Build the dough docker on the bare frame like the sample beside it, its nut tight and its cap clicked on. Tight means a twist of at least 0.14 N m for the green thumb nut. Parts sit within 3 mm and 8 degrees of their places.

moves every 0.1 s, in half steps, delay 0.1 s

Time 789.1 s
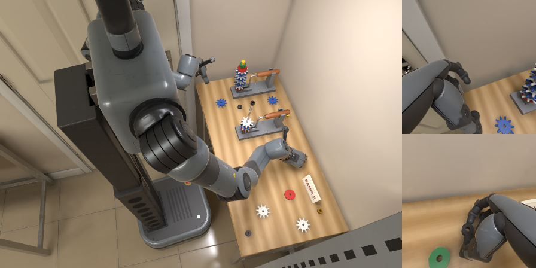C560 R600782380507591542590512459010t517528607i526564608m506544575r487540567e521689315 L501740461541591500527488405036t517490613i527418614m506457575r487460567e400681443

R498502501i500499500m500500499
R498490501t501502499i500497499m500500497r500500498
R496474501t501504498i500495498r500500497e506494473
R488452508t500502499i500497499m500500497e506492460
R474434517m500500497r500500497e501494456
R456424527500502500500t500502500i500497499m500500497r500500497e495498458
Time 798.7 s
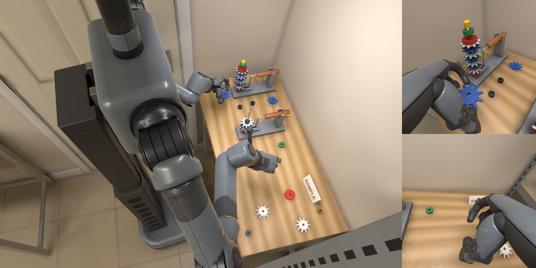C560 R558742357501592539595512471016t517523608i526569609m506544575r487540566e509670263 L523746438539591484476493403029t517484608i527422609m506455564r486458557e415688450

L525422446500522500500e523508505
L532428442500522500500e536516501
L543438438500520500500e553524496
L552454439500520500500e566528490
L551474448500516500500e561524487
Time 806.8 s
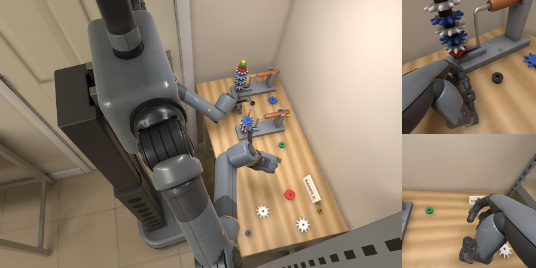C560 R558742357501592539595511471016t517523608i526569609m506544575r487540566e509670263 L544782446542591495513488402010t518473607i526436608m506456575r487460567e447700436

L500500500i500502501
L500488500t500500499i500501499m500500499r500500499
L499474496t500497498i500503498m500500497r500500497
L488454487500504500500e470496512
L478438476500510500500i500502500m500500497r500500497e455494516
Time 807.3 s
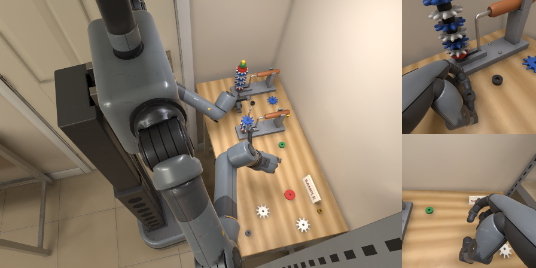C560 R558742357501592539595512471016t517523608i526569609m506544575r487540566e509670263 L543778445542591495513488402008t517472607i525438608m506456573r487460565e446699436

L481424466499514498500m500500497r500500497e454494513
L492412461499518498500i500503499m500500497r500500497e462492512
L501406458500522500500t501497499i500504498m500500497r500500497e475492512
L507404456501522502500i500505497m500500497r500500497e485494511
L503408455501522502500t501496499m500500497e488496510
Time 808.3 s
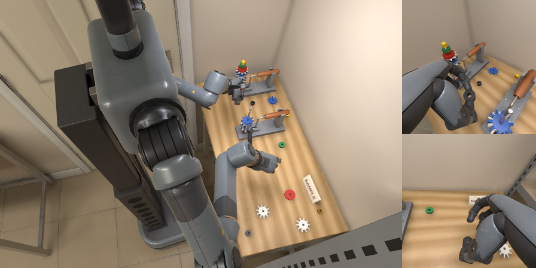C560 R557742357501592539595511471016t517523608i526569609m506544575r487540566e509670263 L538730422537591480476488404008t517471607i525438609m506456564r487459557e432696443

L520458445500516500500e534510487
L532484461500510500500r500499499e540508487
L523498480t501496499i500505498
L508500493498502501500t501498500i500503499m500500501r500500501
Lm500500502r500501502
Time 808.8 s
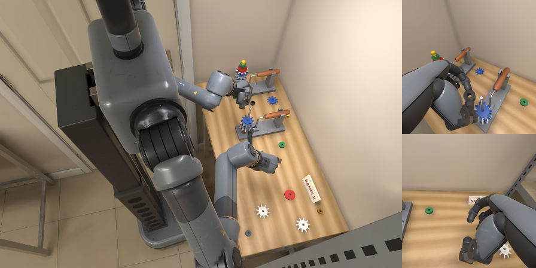C560 R558742357501592539595512471016t517523608i526569609m506544575r487540566e509670263 L542723411534591476466488406008t517471607i525438609m506455564r486457556e440698440

Lm500500503r500501503
hold
hold
hold
L503502501
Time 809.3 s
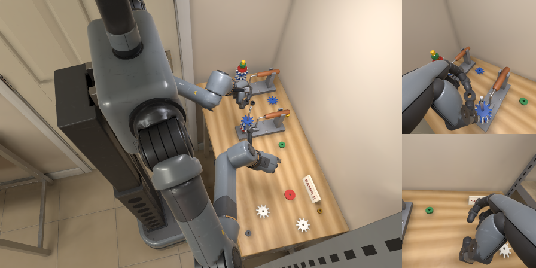C560 R558742357501592539595511471016t517523608i526569609m506544575r487540566e509670263 L542723411534591476466488407009t517472608i525438609m506455567r487458559e440698440

hold
hold
hold
L517506488503500497500
L533512479507500496500
L527512485
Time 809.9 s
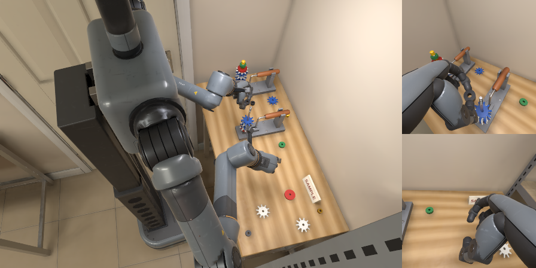C560 R558742357501592539595511471016t517523608i526569609m506544575r487540566e509670263 L542723411535591476466488407009t517472608i525438609m506455567r487458559e441698439

L509510495
L498510501
L496510501
L498512501
L500518500
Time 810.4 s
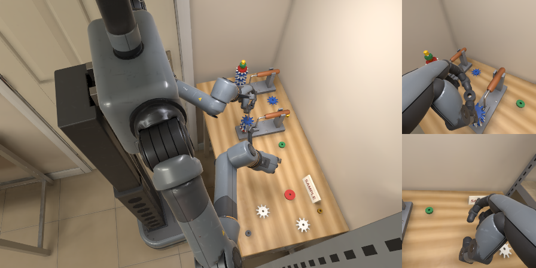C560 R558742357501592539595511471016t517523608i526569609m506544575r487540566e509670263 L547727408536591479466491406009t517472608i525438609m506455567r487458559e444699438

L500540500
L501564502e492498507
L499588503e494498508
L499596504t500497499m500501501r500500501e497500503
L499572503t500496499i499504498m500501500e498500501
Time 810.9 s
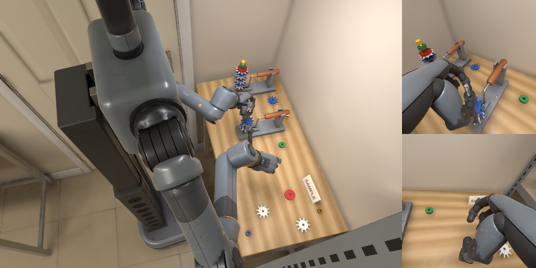C560 R558742357501592539595512471016t517523608i526569609m506544575r487540566e509670263 L547740408536591479466491406009t517472608i525438609m506455567r487458559e442699439

L498538501t501497499i500503498r500500499
L500516500t501499500i500501500m500499499r500500499
L500506500t500501500i500499500m500499500
L500500500t500502500i500499500
Lt500502500i500498500
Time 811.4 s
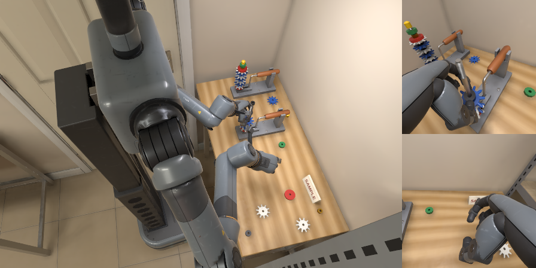C560 R558742357501592539595511471016t517523608i526569609m506544575r487540566e509670263 L547751409536591479466491406009t517472608i525437609m506455566r487458559e442699439

Lt500503500i500497500
Lt500505500i500494500m500500501r500500501
Lt500503500m500501504r500501504
Lt500501500m500500505r500501505
R503496495500502500500t500496500i500504500 L493498504m500500505r500501505
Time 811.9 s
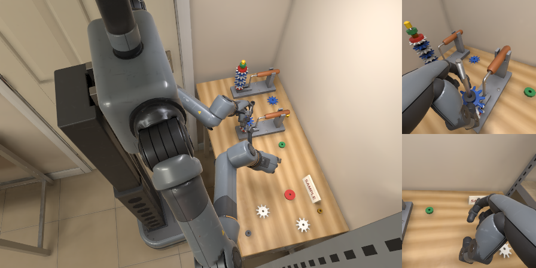C560 R558742357501592539595511471016t517523608i526569609m506544575r487540566e509670263 L547751409536591478466491406017t517477608i526432609m506456568r487459560e442699439

R512486479500506500500t500491501i501510501 L476488516m500500504r500501504
R522482457500510500500t500489504i501511504 L465476530500498500500
R536494434501520497500e493466473 L471464547498490501500
R544510421501528496500 L486454563497482503500m500500501
R552520412499530498500 L508448573493476504500e504496511
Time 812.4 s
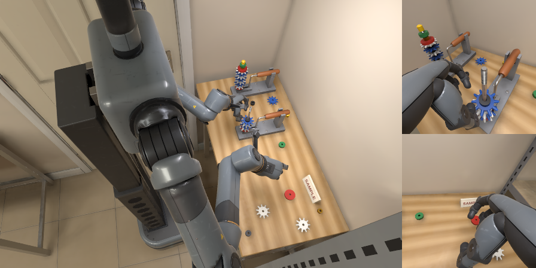C560 R561740350503592539593511465031t517514610i527579612m506544575r487540566e508665258 L542748413536591479467491406017t517477608i526431609m506456574r487460566e436697442

R553526414499530498500 L527446573491472505500e526502504
R551530417499532498500 L536444575494470506500e541506497
R549532417499532498500 L538444574494470506500e551506494
R548534420499530496500 L536446573494470506500e558504496
R546540420499530496500 L536448575494470506500e565502498
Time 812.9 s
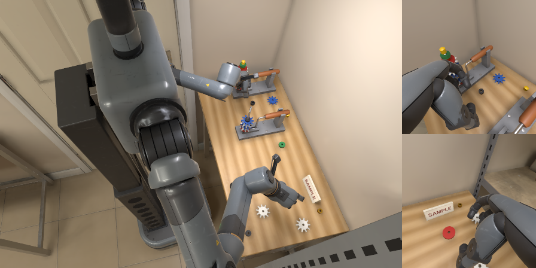C560 R575746327516592536579510440034t517511611i527580613m506544575r487540566e505662255 L546733433537591482492484402017t517477608i526431609m506456575r487460566e442698443

R547546424501532497500 L537450576494470506500e568496502
R548552432501532497500 L537454578494470506500e569492506
R549562443499530496500 L536458581494470506500e570488509
R544568455499528496500 L533464586494470506500e567482512
R533564473499522498500 L529474592493470504500e562478516
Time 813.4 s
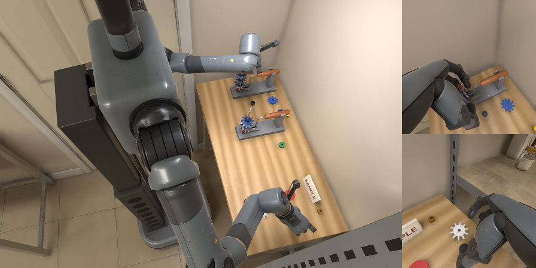C560 R590760305530591530557508418034t517511611i527580613m506544575r487540566e505669260 L558719456536592486523477405017t517477608i526431609m506456575r487460566e460696444

R519550488499514498500 L521484588493472504500e552478519
R510526497 L511494576495478504500e538480520
R502506499 L505500557497486503500
L501502529500492500500
hold
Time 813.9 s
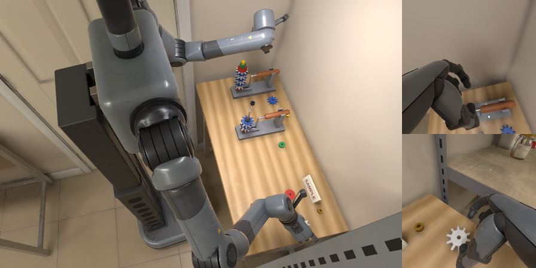C560 R595771301534590526547507412034t517511611i527580613m506544575r487540566e507676267 L563715478535593488544473415017t517477608i526431609m506456575r487460566e473691448

hold
hold
hold
R510522512
R519542519
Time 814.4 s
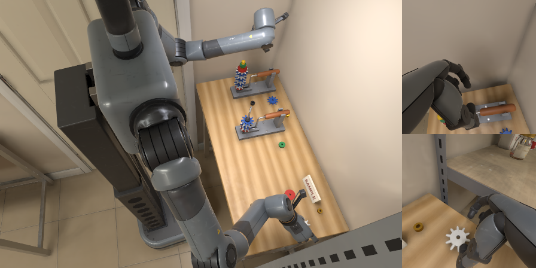C560 R595771300534590526547507412034t517511611i527580613m506544575r487540566e507676267 L563715479535593490546473415017t517477608i526431609m506456575r487460566e473691448

R514544517
R506536506
R501526502e495520523
R500518500t501503496i500498496e491518519
R498512501t501505496i500496496e495512512
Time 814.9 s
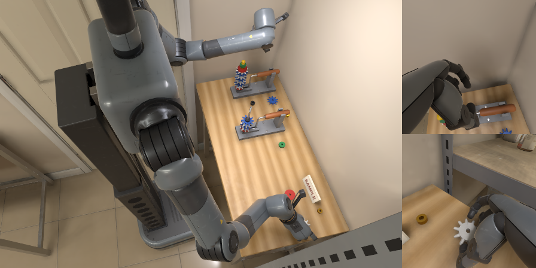C560 R598781303534590526547507412034t517511611i527580613m506544575r487540566e508683276 L563715479535593490546473415017t517477608i526431609m506456575r487460566e473691448

R498512501t500505497i499495498
R501506502t500505499i500495500
R500502500501502502500t500501500i500498500
R500500500t500504500i499495499m500500498r500500498
R500494500t501505499i500494498m500500497r500500497
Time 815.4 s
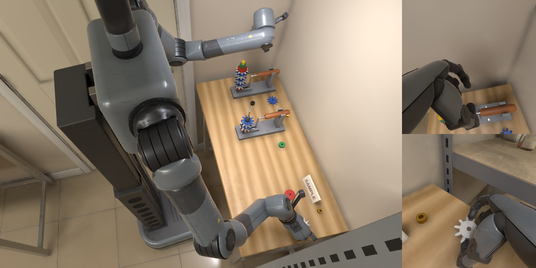C560 R598782303534590525547507412029t517515608i527578609m506544575r487540566e508684278 L563715479535593490545473415017t517477608i526431609m506456575r487460566e473691448

R498488501m500500497
R498484501m500500497r500500497
R498488501m500500497r500500497
Rm500500497
Rm500500497r500500497
